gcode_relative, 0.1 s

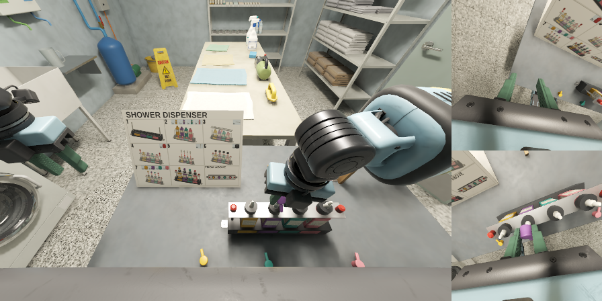R 335 -132 982, 6 4 -100, -15 -99 -5, 22. L 380 358 1055, 1 -1 -100, 15 -99 1, 42. Base. Head 0 48. Camera 179 0 1335, 67 0 -74, 0 -100 0

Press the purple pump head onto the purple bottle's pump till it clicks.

T1 G91 G1 X-0.1 Y-0.3 Z-3.6 A0.0 B0.0 C0.0 S0.0
